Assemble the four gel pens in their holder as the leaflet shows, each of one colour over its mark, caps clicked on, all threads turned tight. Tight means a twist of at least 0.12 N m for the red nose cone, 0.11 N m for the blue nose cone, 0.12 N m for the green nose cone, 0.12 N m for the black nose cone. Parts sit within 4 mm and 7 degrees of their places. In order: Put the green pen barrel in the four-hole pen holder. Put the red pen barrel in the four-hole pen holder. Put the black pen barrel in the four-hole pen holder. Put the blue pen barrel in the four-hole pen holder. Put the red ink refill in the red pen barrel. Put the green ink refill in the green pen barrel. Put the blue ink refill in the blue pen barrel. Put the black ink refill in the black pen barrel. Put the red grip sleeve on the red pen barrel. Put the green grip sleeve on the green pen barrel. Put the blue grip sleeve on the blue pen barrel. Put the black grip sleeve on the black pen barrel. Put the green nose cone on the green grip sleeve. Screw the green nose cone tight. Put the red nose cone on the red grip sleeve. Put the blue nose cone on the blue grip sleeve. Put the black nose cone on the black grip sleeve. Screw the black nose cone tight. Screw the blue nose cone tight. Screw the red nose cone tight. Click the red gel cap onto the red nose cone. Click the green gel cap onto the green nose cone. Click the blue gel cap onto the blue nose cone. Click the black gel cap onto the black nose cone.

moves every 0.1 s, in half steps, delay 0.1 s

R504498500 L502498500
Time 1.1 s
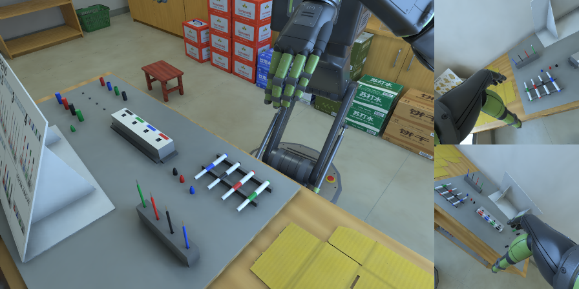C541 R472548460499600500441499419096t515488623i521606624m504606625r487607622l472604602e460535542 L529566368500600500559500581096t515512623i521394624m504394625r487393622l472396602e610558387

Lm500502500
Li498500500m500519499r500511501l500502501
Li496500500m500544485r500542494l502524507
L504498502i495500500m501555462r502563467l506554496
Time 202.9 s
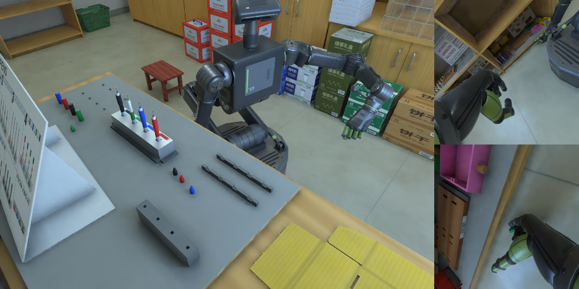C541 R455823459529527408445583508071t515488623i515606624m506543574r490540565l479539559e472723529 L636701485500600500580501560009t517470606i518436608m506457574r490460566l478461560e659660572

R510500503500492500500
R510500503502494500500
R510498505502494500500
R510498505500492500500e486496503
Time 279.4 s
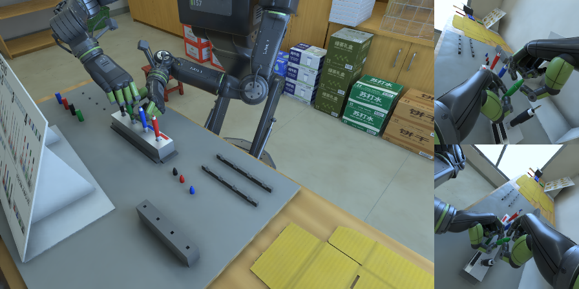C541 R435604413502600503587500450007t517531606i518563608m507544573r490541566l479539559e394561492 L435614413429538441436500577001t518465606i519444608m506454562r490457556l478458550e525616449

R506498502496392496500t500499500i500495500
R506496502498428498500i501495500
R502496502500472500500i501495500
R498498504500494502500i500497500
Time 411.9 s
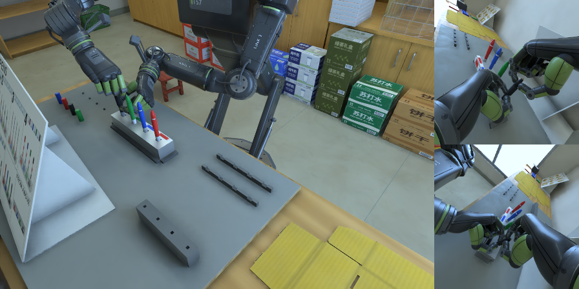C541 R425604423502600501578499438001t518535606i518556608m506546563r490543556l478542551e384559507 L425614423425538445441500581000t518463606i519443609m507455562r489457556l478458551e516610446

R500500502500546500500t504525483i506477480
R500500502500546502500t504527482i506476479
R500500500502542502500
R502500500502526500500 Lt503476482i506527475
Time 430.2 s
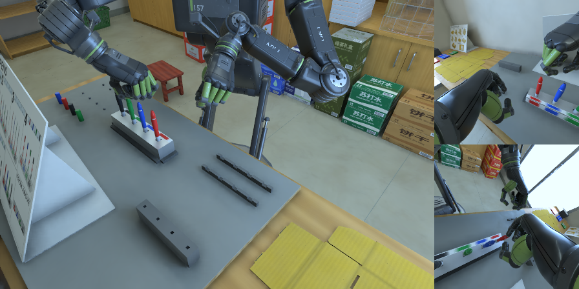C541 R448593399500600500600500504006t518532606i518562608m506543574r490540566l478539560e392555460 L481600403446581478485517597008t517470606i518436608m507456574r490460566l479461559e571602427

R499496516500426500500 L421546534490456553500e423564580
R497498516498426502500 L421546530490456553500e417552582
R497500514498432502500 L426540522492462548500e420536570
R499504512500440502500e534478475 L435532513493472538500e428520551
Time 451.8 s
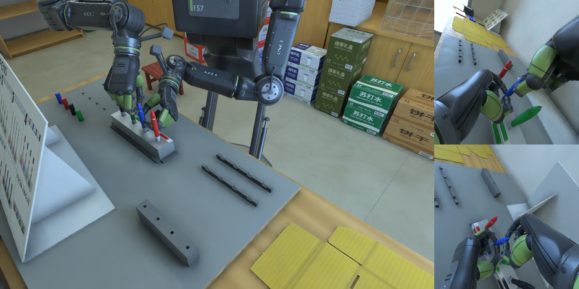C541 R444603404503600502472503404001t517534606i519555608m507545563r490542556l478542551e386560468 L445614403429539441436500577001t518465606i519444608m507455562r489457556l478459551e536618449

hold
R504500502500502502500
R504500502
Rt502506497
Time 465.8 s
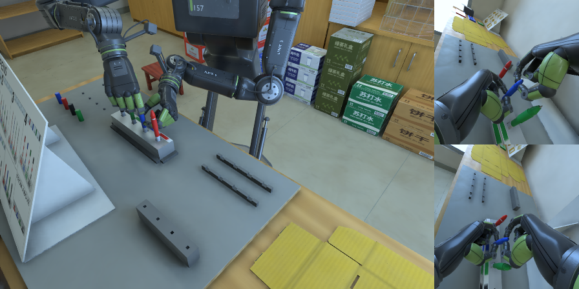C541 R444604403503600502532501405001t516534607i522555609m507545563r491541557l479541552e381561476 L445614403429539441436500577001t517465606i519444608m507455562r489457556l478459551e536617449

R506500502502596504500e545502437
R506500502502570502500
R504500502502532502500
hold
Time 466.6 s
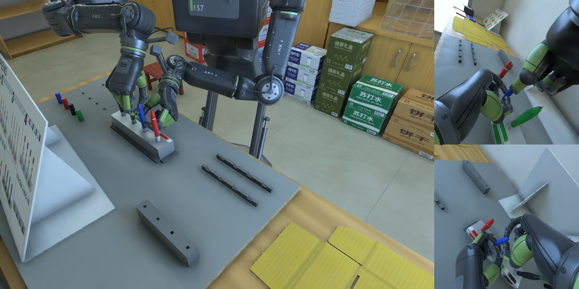C541 R444604404503600502459503409001t517534607i522555609m507545563r490543556l478542551e389562466 L446614403429539441436500577001t518465606i519444608m507455562r489457556l478459551e536617449

Rt500499500i500501500
Rt500497500i501502500
Rt500495501i501504500
Rt500494501i499508499m500499504r500498502l500499501
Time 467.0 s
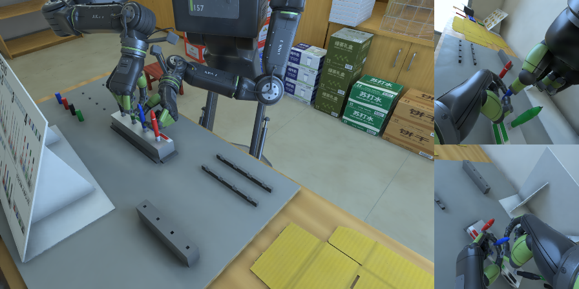C541 R445604404503600502459503409003t516533606i522557609m507545563r490543556l478542551e389562465 L445614403429539441436500577001t518465606i519444608m507455562r489457556l478459551e536617449

Rt500498500i497507500m500499506r500498506l501498505
Rt501501499i498503500m500500506r500500505l500499504
Rt501503499i498500500m499500506r500500503l500500504
Ri498499499m499499505r500500502l500499504
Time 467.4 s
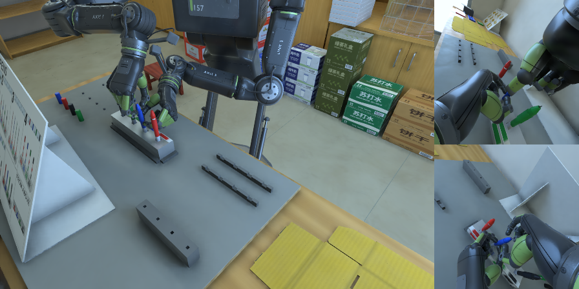C541 R445604404503600502459503409010t517529607i520564608m507544568r490541561l478540555e389562465 L445614403429538441436500577001t518465606i519444608m507455562r489457556l478459551e536617449

Rm500499504r500500502l501499504
Rr500500502l501499503
Rr500500502
Rr500500502
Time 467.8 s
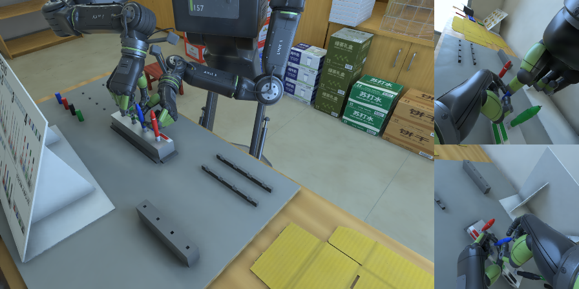C541 R445604404502600502459503409007t518531606i518563608m506544574r490541564l479539559e389562465 L445614403429538441436500577001t518465606i519444608m507455562r489457556l478459551e536617449

hold
R502498500500498500500r500499501 Lt503488494i503513492
R504498500500470500500r500499501 Lt503480488i504519485m500500501
R508498501500428502500e467484538 Lt504474482i506524479
R506498500498404502500e460480549
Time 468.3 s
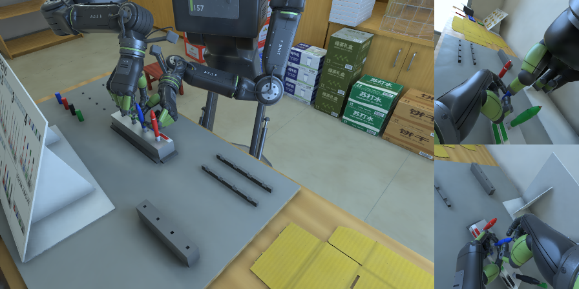C541 R445604403502600503474503404007t518531606i518563608m506544574r490540566l479539559e388562467 L445614403429538441436500577001t518465606i519444608m507455563r489457556l478459551e536617449

R504498500498398498500 Lt504473481i506526478
R504498500498404496500m500500501e475480534
R504496498498410496500
R504498498498414498500m499500501
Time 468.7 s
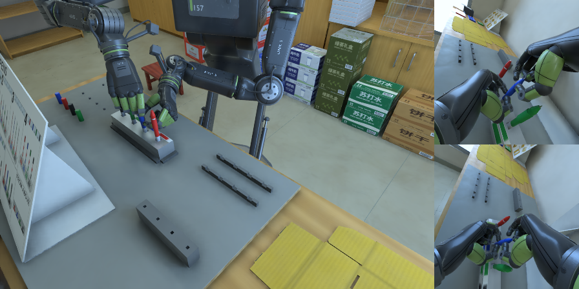C541 R446604403500600503544502410007t518531606i518563608m507543574r490540566l479539559e381558476 L445614403429539441436500577000t518464606i519443609m507455563r489457556l478459551e536617449

R502498500498414498500
R504498500498412496500
R504498500498406496500
R504498502500400498500
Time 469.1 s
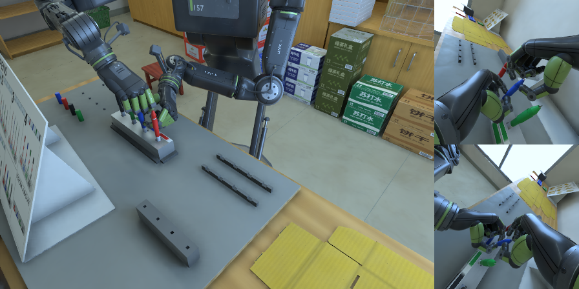C541 R446604403500600502589500454007t518531606i518563608m506543574r490540566l479539559e382558473 L445614403429539441436500577000t518464607i519443609m507455563r489457556l478459551e536617449

R506498502500426498500t499500500m501500500
R506498502500466498500
hold
hold
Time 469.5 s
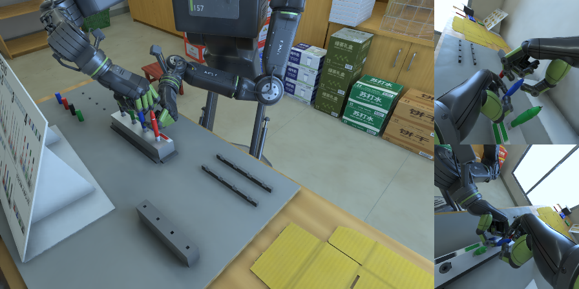C541 R446604403501600501600499495008t518530607i518563608m507543574r490540566l479539559e388561466 L445614403429539441436500577000t518464607i519443609m507455563r489457556l478459551e536617449

hold
hold
hold
R500498500500500498500
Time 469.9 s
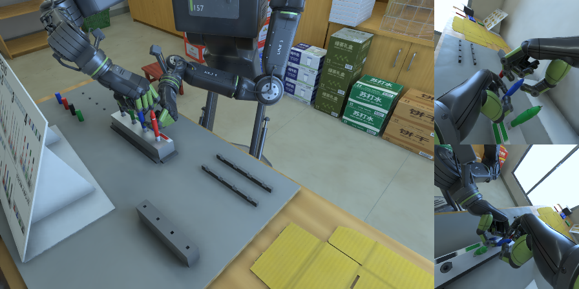C541 R446604403501600502600499495008t518530607i518563608m507543574r490540566l479539559e388561466 L445614403429539441436500577000t518464607i519443609m507455563r489457556l478459551e536617449

R498498500500500496500i500495501
R498498500
Ri501495500
Ri501494499
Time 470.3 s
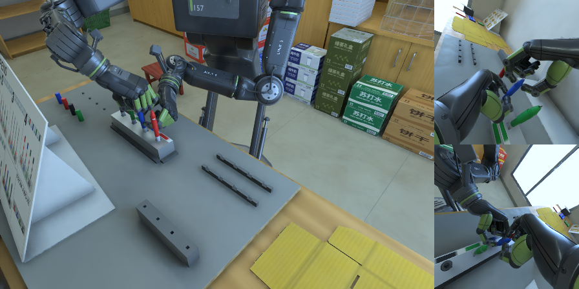C541 R446604403503600502600497495006t517531607i518559609m507543574r490540566l479539559e388561466 L445614403429539441436500577000t518464607i519443609m507455563r489457556l478459551e536617449

Ri501494500
Ri500495500
Rt501506498i501496497
Rt502517492i503487490m500500497r500501498l500501498
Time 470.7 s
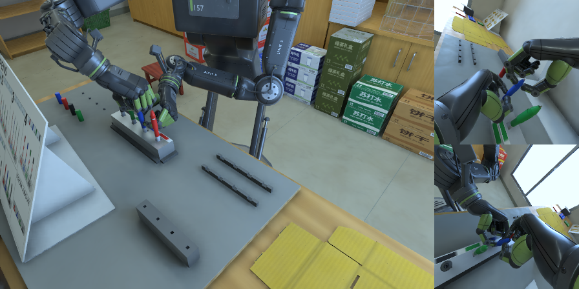C541 R446604403503600502600497495003t517530607i519554609m507543574r490540566l479539559e388561466 L445614403429539441436500577000t518464607i519443609m507455563r489457556l478459551e536617449

Rt503525485i505479482r500500497l501500497
Rt503526482i506476478m500500497r500500497l501500497
Rt503526482i506475479m500500497r500500497l501501497
Rt502522486i505478483m500500497r500500497l501500498
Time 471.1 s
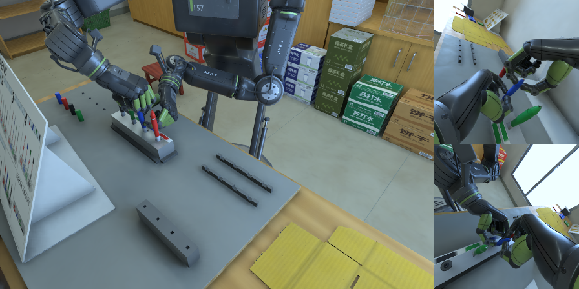C541 R446604403503600502600497495001t518533607i519555609m507544571r490540563l479539557e388561466 L445614403429539441436500577000t518464607i519443609m507455563r489457556l478459551e536617449

Rt501518489i504481486m500500497r500500497l500500498
Rt501516490i504482487m500500497r500501497l500500498
Rt502518489i505480485m500500497r500501497l500500498
Rt502521486i505478482m500500497r500501497l500501498
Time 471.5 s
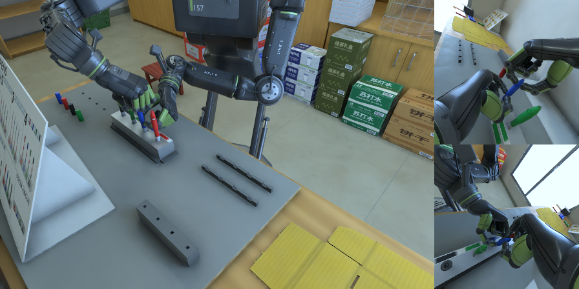C541 R446604403503600502600497495001t518534607i519555609m507544567r490541559l479540554e388561466 L445614403429539441436500577000t518464607i519443609m507455563r489457556l478459551e536617449

Rt503524484i506476480m500500497l500501498
Rt504526481i507474477r500501498
Rt504527480i507473475m500501498l500501499
Ri507473476r500502499
hold
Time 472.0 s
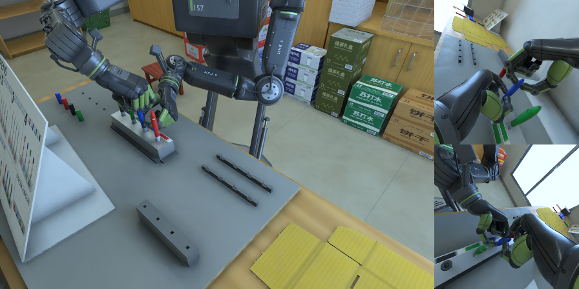C541 R446604403503600502600497495000t518534607i518555609m507544564r490542556l478541551e388561466 L445614403429539441436500577000t518464607i519443609m507455563r489457556l478459551e536617449

hold
R502500502502520500500e489492511
R502500500502540502500
R500500502502550502500
R500500502502552502500
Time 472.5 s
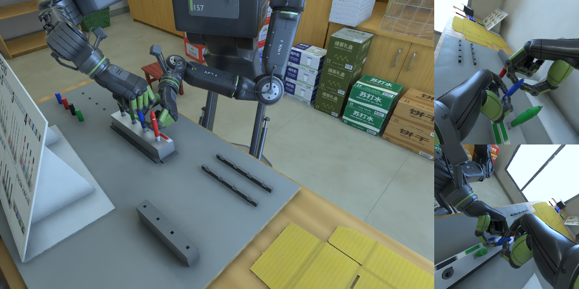C541 R446604403503600502598497481001t517534607i519556609m507545563r490543556l478542551e386560468 L445614403429539441436500577000t518464607i519443609m507455563r489457556l478459551e536617449

R500500502502552502500 Lt504473479
R500500500502550502500
R500500500502550502500
R500500502502548502500
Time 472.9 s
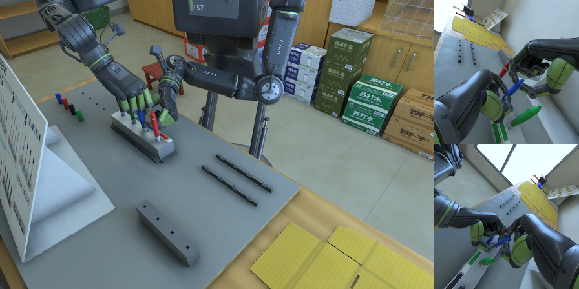C541 R445604403503600502584499446001t517535607i519556609m507545563r490543556l478542551e382559474 L445614403429538441436500577000t518464607i519443609m507455563r489457556l478459551e536617449

R500500502500530502500
hold
hold
hold
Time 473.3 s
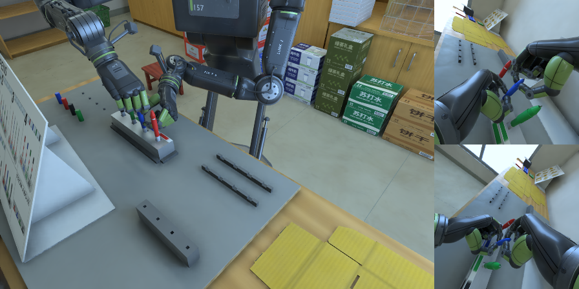C541 R445604403503600502570499429001t517535607i519556609m507545563r490543556l478542551e380557477 L445614403429539441436501577000t518464607i519443609m507455563r489457556l478459551e536617449

R502500500500502502500
R502500500502514502500e498490500
R500500502502526502500
R500500502502532502500
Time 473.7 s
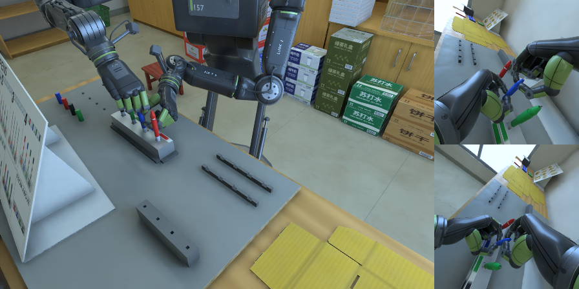C541 R445604403503600502567500426001t517535607i519556609m507545563r490543556l478542551e380557477 L445614403429538441436501577000t518464607i519443609m507455563r489457556l478459551e536617449

R500500502502532502500t504524483i506474477r499500500
R500500500500520500500t505526481i507473475
hold
hold
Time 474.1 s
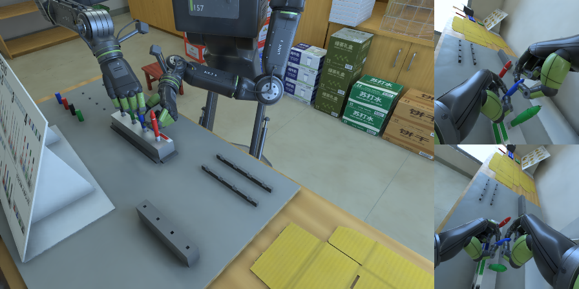C541 R445604403503600502550500414001t517535607i519556609m507545563r490543556l478542551e379556477 L445614403429539441436501577000t518464607i519443609m507455563r489457556l478459551e536617449

R502500502502514502500
R500500502502528502500
R500500502502534502500
R500500502502532502500
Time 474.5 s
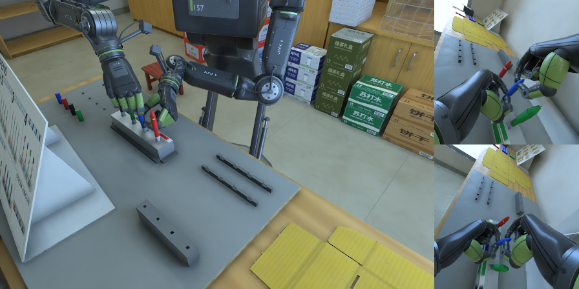C541 R445604403503600502541500409001t517535607i519556609m507545563r490543556l478542551e380556477 L445614403429539441436501577000t518464607i519443609m507455563r489457556l478459551e536617449

R502500502502520502500
hold
hold
R502500502502512502500
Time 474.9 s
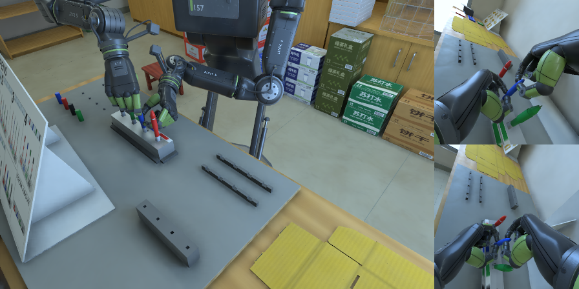C541 R445604403503600502527501404001t517535607i519556609m507545563r490543556l478542551e380556476 L445614403429539441436501577000t518464607i519443609m507455563r489457556l478459551e536617449

R502500502502526502500
R502500502502534502500
R502500502502532502500
R502500502500520500500
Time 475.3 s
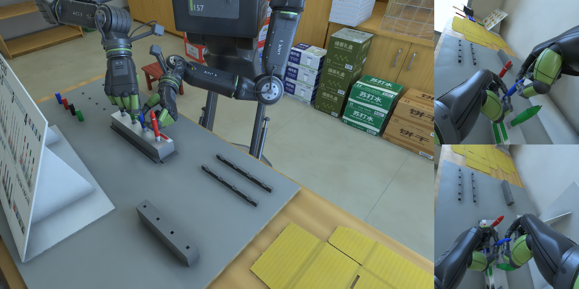C541 R445604403503600502511502401001t517535607i519556609m507545563r490543556l478542551e381557474 L445614403429538441436501577000t518464607i519443609m507455563r489457556l478459551e536617449

hold
hold
R502500502502512502500e507494489
R502500502504526502500
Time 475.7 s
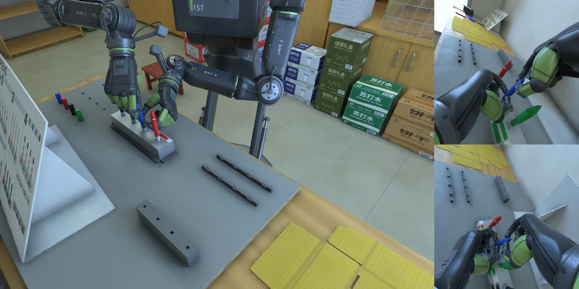C541 R445604403503600502502502400001t517535607i519556609m507545563r490543556l478542551e382557473 L445614403429538441437500577000t518464607i519443609m507455563r489457556l478459551e536617449

R502500502502534502500
R502500504502532502500
R502500504502520500500
hold
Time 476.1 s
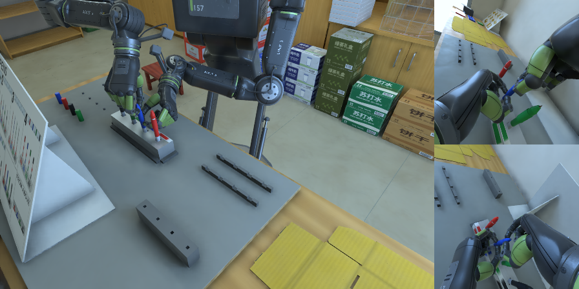C541 R445604403503600502481503402001t517535607i519556609m507545563r490543556l478542551e385557469 L445614403429538441437500577000t518464607i519443609m507455563r489457556l478459551e536617449

hold
R504500502502514502500
R504500502502528502500
R504500502502534502500
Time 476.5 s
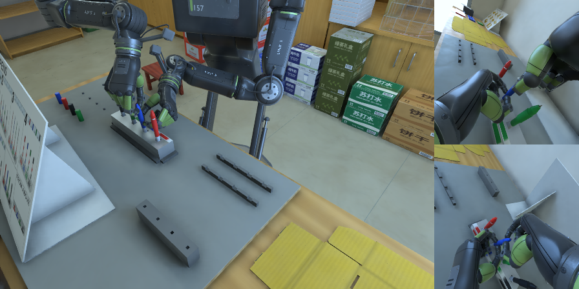C541 R444604403503600502474503404001t517535607i519556609m507545563r490543556l478542551e386557468 L445614403429538441437500577000t518464607i519443609m507455563r489457556l478459551e536617449

R504500504502536502500
R504500504502536502500e522498474
R504500504502534500500
R504500502502522500500
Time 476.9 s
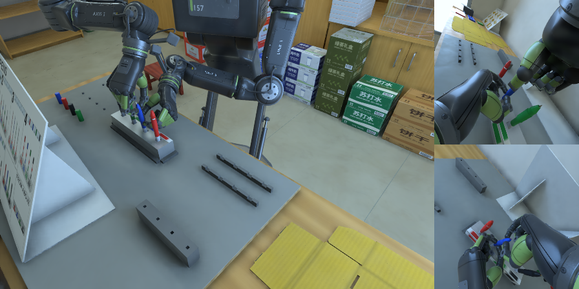C541 R445604404503600502450503414001t516535607i519556609m507545563r490543556l478542551e390558463 L445613403429538441437500577000t517463606i519443609m507455563r489457556l478459551e536617449

hold
hold
R502500504502514500500
R504500504502526500500
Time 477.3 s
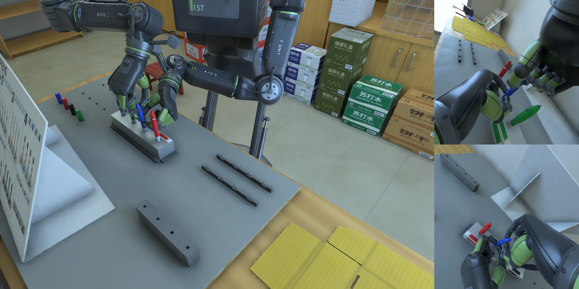C541 R445604404503600502441504419001t517535607i519556609m507545563r490543556l478542551e392558461 L445613403429538441437500577000t517463606i519443610m507455563r489457556l478459551e536617449

R504500502502532502500e524492476
R504500502502532502500e522480476
R504500502502520500500 Lt506475481i507528475
hold
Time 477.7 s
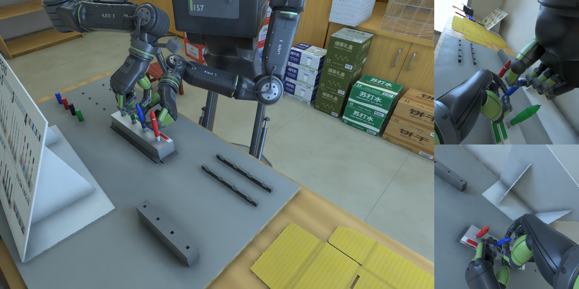C541 R445604404503600502427504431001t516535607i519556609m507545563r490543556l478542551e396556457 L445613403429538441437500577000t517463605i519442610m507455563r489457556l478459551e536617449

hold
R504500504502516500500e513482487
R504500504502530500500e520466479
R504500502502524500500 Lt506475483
